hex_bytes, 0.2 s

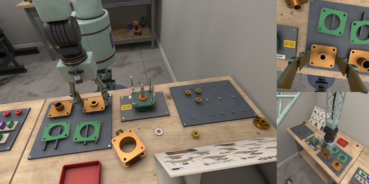R -246 530 473, 0 100 0, -99 0 -11, 101. Camera 563, -5 71 70, 100 7 0

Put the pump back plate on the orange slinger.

8007EE6748008008007C0
